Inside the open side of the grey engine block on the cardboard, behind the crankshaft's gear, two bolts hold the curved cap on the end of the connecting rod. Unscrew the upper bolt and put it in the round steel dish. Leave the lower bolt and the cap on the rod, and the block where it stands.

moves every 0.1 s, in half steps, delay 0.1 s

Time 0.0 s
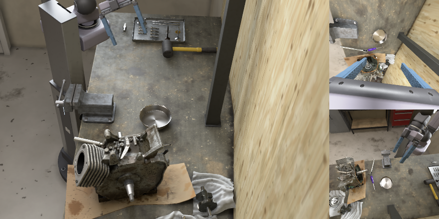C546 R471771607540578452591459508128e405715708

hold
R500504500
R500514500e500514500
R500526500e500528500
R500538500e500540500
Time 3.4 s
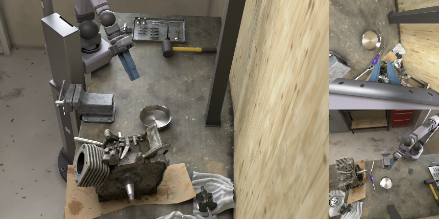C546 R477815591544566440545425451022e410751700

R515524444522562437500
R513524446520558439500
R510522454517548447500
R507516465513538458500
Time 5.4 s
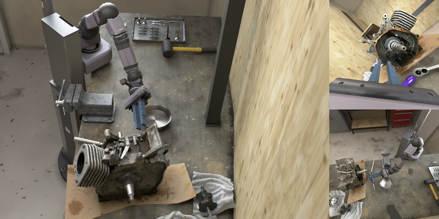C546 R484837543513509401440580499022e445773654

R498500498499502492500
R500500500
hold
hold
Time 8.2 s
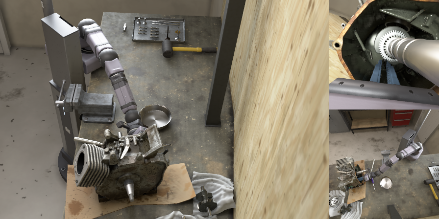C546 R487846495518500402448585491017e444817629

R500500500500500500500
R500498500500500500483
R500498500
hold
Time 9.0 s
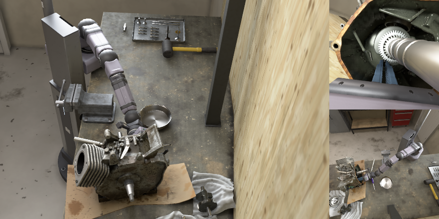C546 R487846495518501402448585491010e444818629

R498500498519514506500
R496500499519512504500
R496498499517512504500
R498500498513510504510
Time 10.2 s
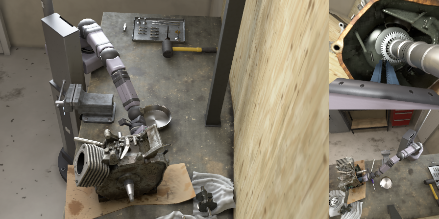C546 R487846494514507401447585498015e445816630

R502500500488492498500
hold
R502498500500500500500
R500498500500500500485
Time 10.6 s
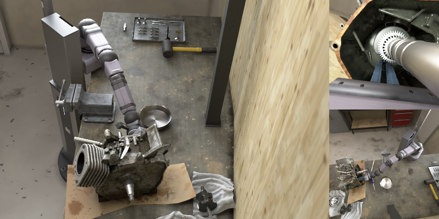C546 R487846494519499402448585490015e444818629

R500500500
hold
hold
R500500500504502501500
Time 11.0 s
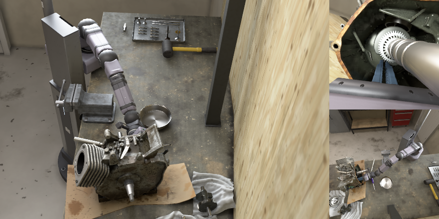C546 R487845494519499402448585489010e444818629

R498500500512508502500
R498502500519514504500
R498500500521514505500
R498500498519512504500
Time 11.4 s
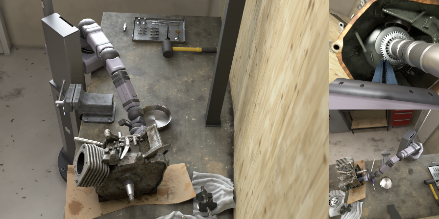C546 R487846494512510401446584502010e445816630

R498500498515510504500
R500500500510508503510
R500500500504504501505
hold
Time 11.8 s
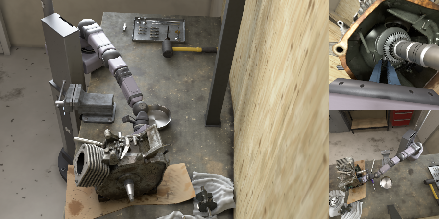C546 R487846495505521402445582515020e447819631

hold
R500500500
R500498502492496499500
R501498506488492498500
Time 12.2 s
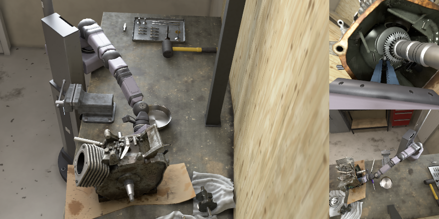C546 R487846495505520402445582514015e448820631

R503502510485490496500
R505502509483490494500
R507504509481488494485
R513496504484490500500
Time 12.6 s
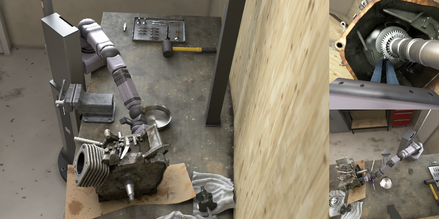C546 R487846496512508401447585500015e446814631

R516484500489496506500
R516476496495500507500
R510478497497500508500
R499482496
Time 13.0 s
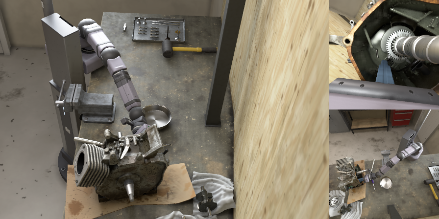C546 R490843496515502401444582493000e446816630

R489488495
R485496496
R488506498
R493510493
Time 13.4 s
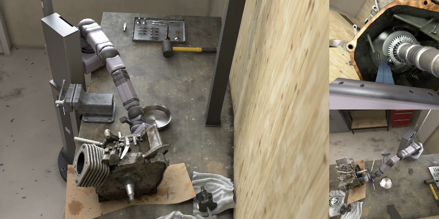C546 R488841496515501401442581492000e445814630

R500506484
R499506480
R499506480
R500502488
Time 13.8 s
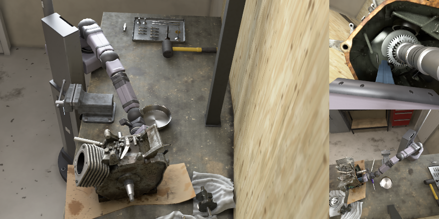C546 R489842493516501401442581492000e445820629

R503496494
R501494508
R499496522
R495498527
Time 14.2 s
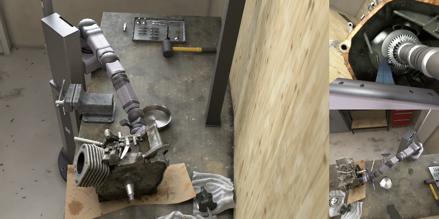C546 R489841493515502401442581492000e445822629

R492506513
R494508497
R498506484
R499506480
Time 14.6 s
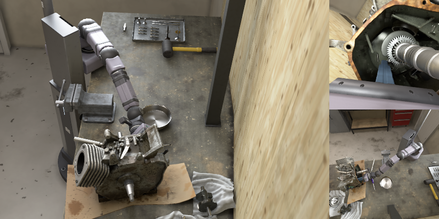C546 R488841495516501401442581492000e445815630

R499506480
R502504486
R503498494
R503496504
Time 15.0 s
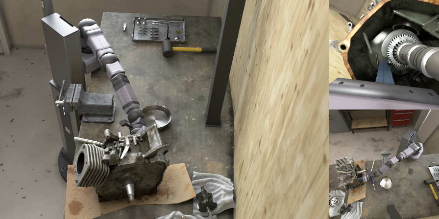C546 R489842492515501401442581492000e445824629

R499494520
R495496527
R494502517
R494510499
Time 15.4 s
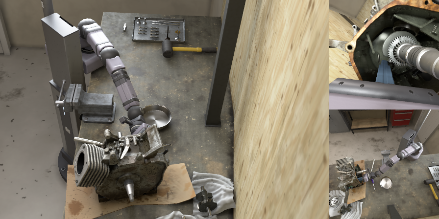C546 R488841496516501401442581492000e445815630

R498510486
R500506482
R499506480
R500504484
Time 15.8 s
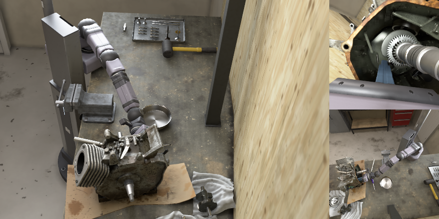C546 R488841493516501401442581492000e445819629

R503498492
R502494502
R500494516
R495496527
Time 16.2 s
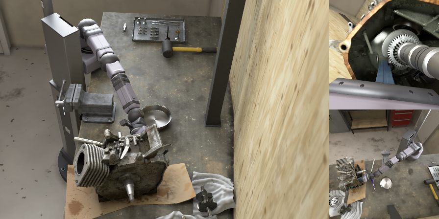C546 R489841492515502401442581492000e445823629

R492504519
R492510503
R496510488
R500506482
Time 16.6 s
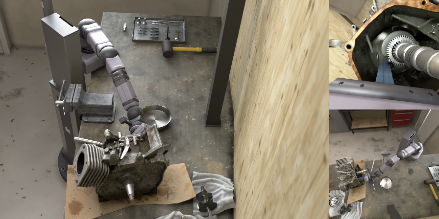C546 R488841495516501401442581492000e445815630

R501506480
R502506482
R503500490
R502496500
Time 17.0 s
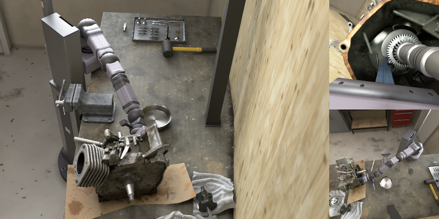C546 R489842492515501401442581492000e445823629

R500494514
R497494527
R497496523
hold
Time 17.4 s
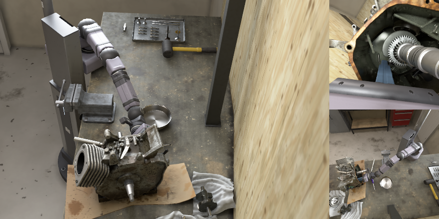C546 R489841495516501401442581492000e445816630

hold
hold
R498504498
R494510497
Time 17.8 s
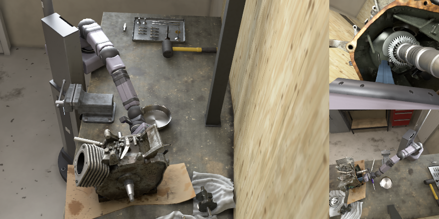C546 R488841496515501401442581492000e445814630

R497510490
R500506482
R499506480
R500504482
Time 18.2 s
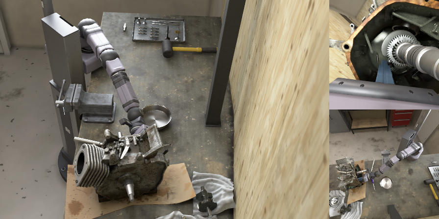C546 R488841493516501401442581492000e445818629

R501500490
R502496498
R500494512
R497494527
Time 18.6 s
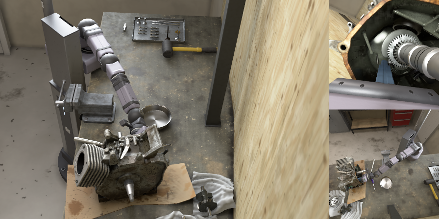C546 R489841492515502401442581492000e445824629

R495500523
R493508509
R495510491
R500506482
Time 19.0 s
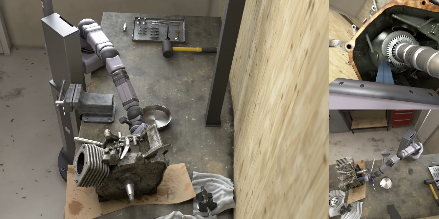C546 R488841495516501401442581492000e445814630

R499506480
R500506482
R500502488
R503496496
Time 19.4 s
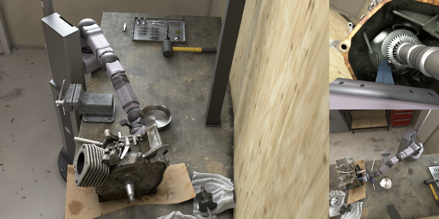C546 R489842492516501401442581492000e445822629

R501494508
R497494525
R495498525
R494506513
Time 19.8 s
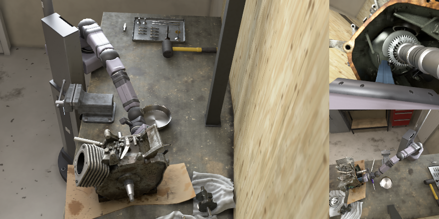C546 R488841495516501401442581492000e445817630

R495510495
R498508484
R499506480
R499506480
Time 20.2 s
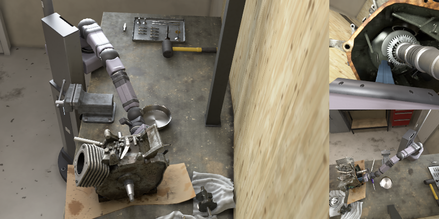C546 R488841494516501401442581492000e445817630

R500502486
R503496494
R501494506
R499496520
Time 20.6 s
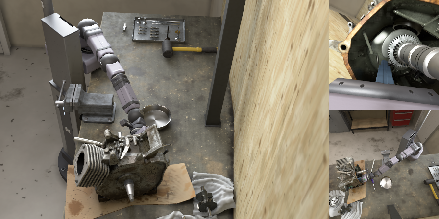C546 R489841492515502401442581492000e445824629

R495498525
R494506515
R494510499
R498508486
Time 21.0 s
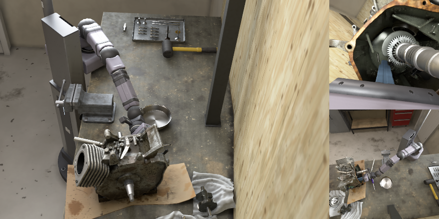C546 R488841496516501401442581492000e445814630

R499506480
R499506480
R500504484
R501498492
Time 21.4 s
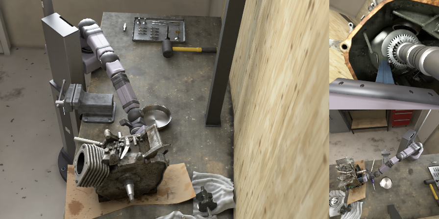C546 R489842492516501401442581492000e445821629

R500494502
R498494518
R497498527
R494504519
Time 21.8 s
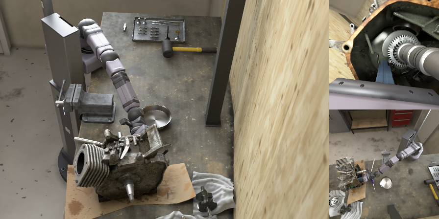C546 R489841494516501401442581492000e445819629

R494510501
R496508486
R500506482
R499506480
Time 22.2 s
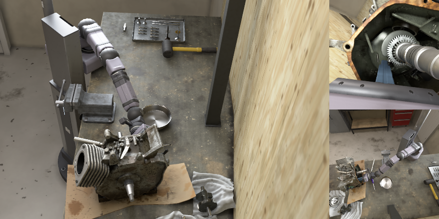C546 R488841494516501401442581492000e445816630

R500504484
R501500490
R502496500
R500494514
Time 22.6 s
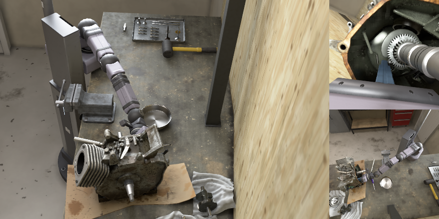C546 R489842492515502401442581492000e445824629

R497494527
R495500521
R493510505
R497510490
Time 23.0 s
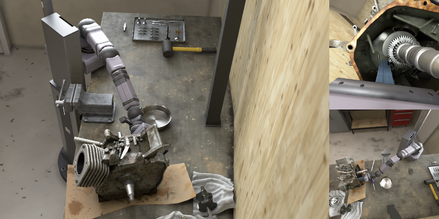C546 R488841496516501401442581492000e445814630

R500506482
R499506480
R500506482
R503500490
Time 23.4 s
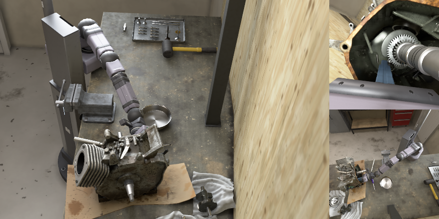C546 R489842493516501401442581492000e445821629

R502496498
R500494512
R497494527
R495500523
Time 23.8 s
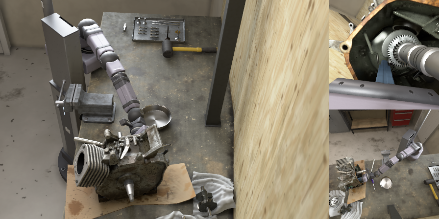C546 R489841493515501401442581492000e445821629

R493508509
R495510491
R500506482
R499506480
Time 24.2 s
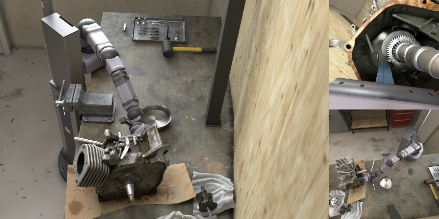C546 R488841495516501401442581492000e445815630

R500506482
R500502488
R503496496
R501494508
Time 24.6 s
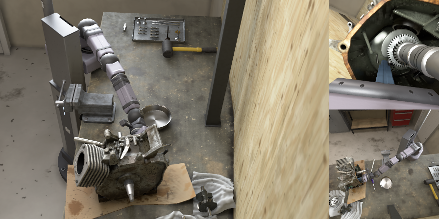C546 R489842492516501401442581492000e445824629

R497494523
R495498525
R494506513
R495510495
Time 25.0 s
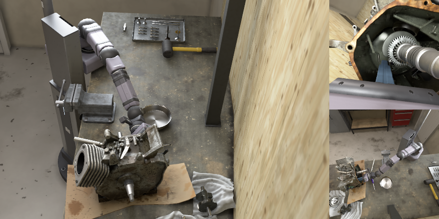C546 R488841496516501401442581492000e445815630

R498508484
R499506480
R499506480
R500502486
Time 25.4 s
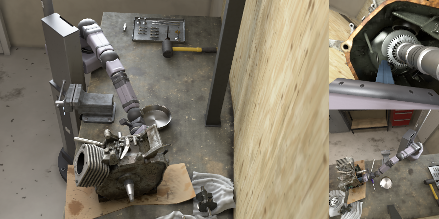C546 R489842493516501401442581492000e445819629

R503498494
R501494506
R499494522
R497494527
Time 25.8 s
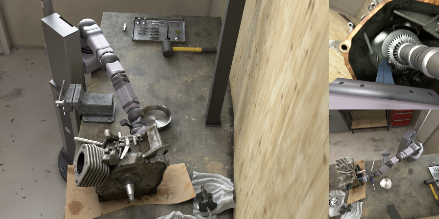C546 R489841493515502401442581492000e445823629

R498498516
hold
hold
hold
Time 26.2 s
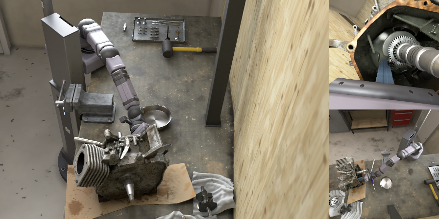C546 R488841496515501401442581492000e445814630

R496506499
R493512495
R496510488
R500508482
R499508480
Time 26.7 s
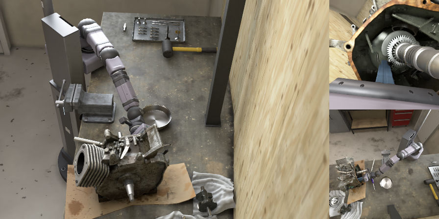C546 R488841495516501401442581492000e445816630

R500506482
R501500490
R502496498
R500494512
